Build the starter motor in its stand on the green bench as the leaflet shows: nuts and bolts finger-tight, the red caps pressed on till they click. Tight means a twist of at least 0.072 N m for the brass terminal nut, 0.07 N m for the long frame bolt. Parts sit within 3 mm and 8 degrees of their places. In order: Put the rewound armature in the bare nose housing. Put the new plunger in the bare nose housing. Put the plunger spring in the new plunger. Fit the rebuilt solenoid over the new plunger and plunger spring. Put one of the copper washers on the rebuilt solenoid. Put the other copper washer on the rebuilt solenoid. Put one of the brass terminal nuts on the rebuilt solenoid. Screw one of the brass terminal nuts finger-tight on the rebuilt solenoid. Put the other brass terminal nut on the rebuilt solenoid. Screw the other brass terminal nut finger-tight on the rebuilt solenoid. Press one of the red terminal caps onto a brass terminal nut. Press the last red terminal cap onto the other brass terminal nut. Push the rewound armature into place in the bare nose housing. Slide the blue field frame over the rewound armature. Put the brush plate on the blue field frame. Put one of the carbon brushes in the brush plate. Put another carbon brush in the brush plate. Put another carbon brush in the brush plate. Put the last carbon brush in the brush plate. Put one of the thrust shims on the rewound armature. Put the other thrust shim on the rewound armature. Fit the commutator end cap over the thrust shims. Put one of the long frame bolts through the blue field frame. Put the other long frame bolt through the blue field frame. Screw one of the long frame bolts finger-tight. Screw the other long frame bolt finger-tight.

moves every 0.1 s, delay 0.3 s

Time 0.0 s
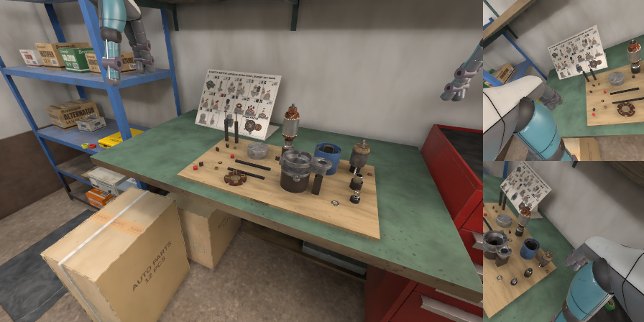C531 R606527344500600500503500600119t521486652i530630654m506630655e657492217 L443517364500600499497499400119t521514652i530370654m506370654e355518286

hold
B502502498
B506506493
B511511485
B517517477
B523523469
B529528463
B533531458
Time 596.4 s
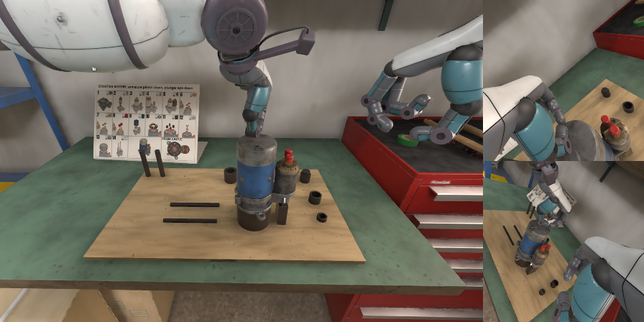C531 R559535326500600500449500586012t524536634i526581636m509554593e660505233 L505549360499600500470500405000t524455634i527431637m509446593e384500305

L501501500499542499500t501495499i501505498e490530504
L502501500500543499500t500495498m500500496
L502501500499544499500i500506497m500500496
L501502500499544500500t501494497i501507496m500500496e513530516
L501502500499544500500m500500496
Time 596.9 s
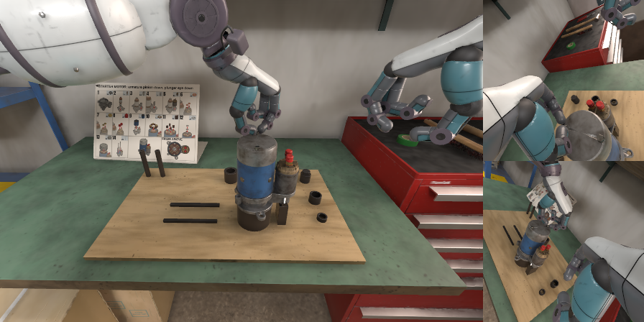C531 R559535326500600500449500586012t524536634i526581636m509554593e660505233 L506549360499600500414499449000t524455633i528430636m509446589e378514306

L501502500499544500500t501493497i502508496m500500496e528521521
L501502500499544501500
L501502499499544501500m500500497
L501502499499542501500e542510521
L500502499499529501500m500499497
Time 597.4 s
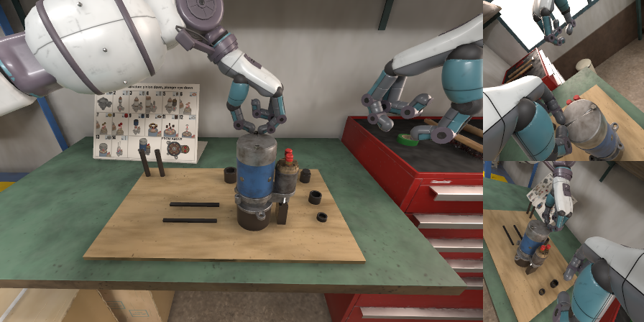C531 R559535326500600500449500586012t524536634i526581636m509554593e660505233 L506549360500600501403500524000t525455633i528430636m509446582e389526315

L500502500
hold
hold
L499502500499498501500t500494497i500506497
L499502500500493501500t500498499i500502499
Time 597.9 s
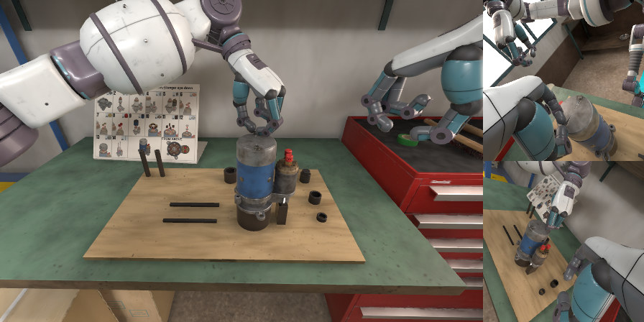C531 R559535326500600500449500586012t524536634i526581636m509554593e660505233 L507549360501600500420500561000t524455634i528431636m509445579e400529321

L499502500500481501500t501500500i501500500e482495492
L499502501500469500500t501501500i501499500
L499501500500461500500t501501500i500498500e463490481
L499501500500457500500t500502500
L499499500501456499500t500503500i500497500e465480477
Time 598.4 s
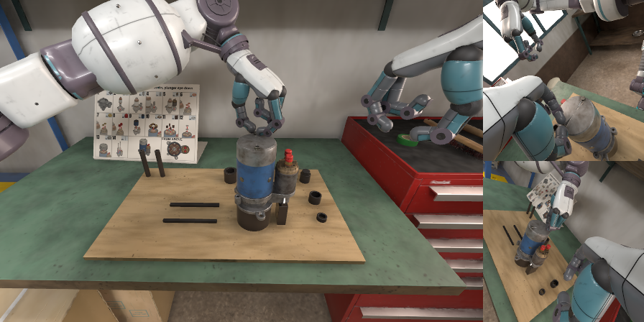C531 R559535326500600500449500586012t524536634i526581636m509554593e660505233 L506550360499600500408499540000t524456633i528430636m509445579e394528318

L499499500501456499500t500504500i499494500m500501503
L498499499501456499500t500502500i499495500m500501507e477471479
L499499499501457499500m500500507
L499498499501457499500i499500500m500500508e492468485
L499500499501457499500m500500507
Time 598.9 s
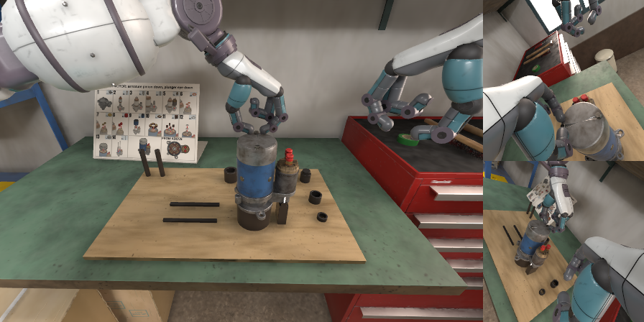C531 R559535326500600500449500586012t524536634i526581636m509554593e660505233 L506550360498600499406498467004t524460633i527424636m509446582e380517308

L499499500502457499500e509467493
L499499499501456500500m500500503
L500499499501456500500e524467501
L500500499501456500500
L501499500502469501500
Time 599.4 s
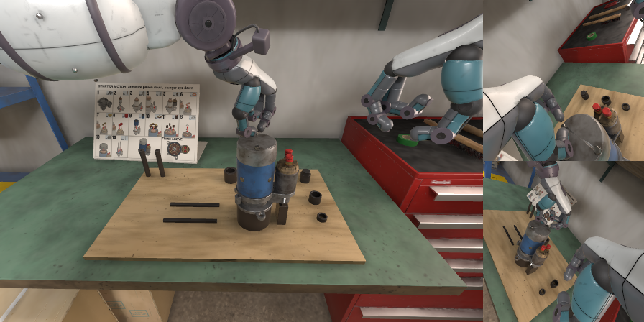C531 R559535326500600500449500586012t524536634i526581636m509554593e660505233 L505550360500600498454499411004t524460633i526424636m509446592e381502304

hold
L499500501501496501500
hold
hold
L501500499500502500500t500499500i500501500
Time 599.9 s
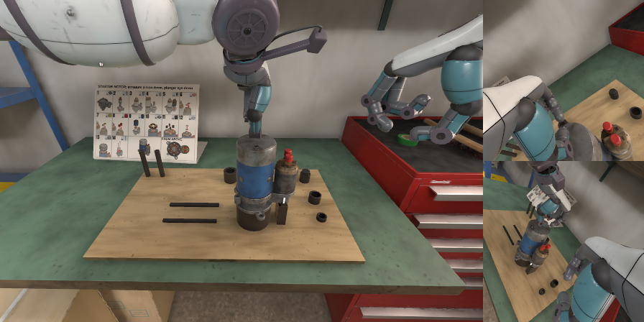C531 R559535326500600500449500586012t524536634i526581636m509554593e660505233 L505550360500600500495500400004t524460633i526424636m509446592e390494305

L501500499500503500500t500495500i501505500
L500500500500507500500
L499500501500511500500t500496500i501505500e492504497
L499501501500518500500t500496500i501505500
L500500501500525500500t500501500i500505500
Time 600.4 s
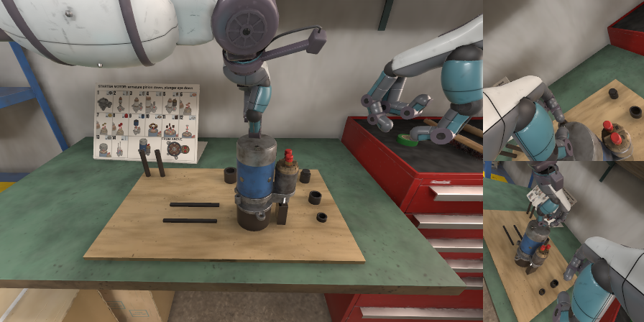C531 R559535326500600500449500586012t524536634i526581636m509554593e660505233 L505549360500600500491500400000t524456633i527428636m509446592e389495305

L500501501499534500500t500500499i500501499e478523497
L501501500499540500500t500497498i500504497m500500498
L501501500500543499500t500494497i501506496m500501496
L501501500500542499500
L501501500499542499500t501493497i502508496m500500496e497530508
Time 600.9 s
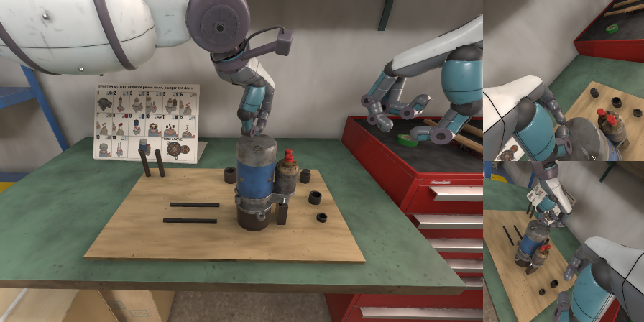C531 R559535326500600500449500586012t524536634i526581636m509554593e660505233 L505550360498600500445499416000t524455633i527431636m509446592e381503304

L501501500499542500500m500500496
L501501500499543500500m500500496
L502501499499544500500i501508496m500500496e521528520
L501502499499544500500
L501502499499544500500m500500496e533519522
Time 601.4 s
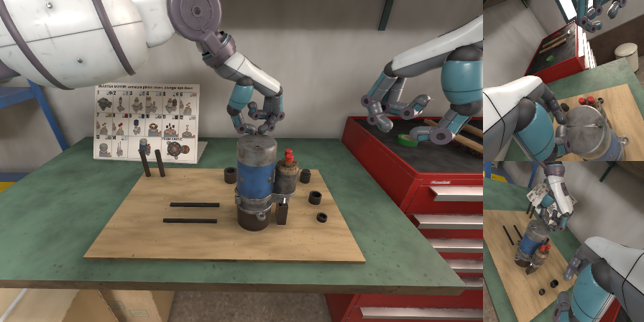C531 R559535326500600500449500586012t524536634i526581636m509554593e660505233 L506549360499600501403499476000t524454633i528431636m509446585e380518309

L501502499498544501500
L501502499499543501500e541511521
L500502500499530501500m500499498
L500502500499514501500
hold
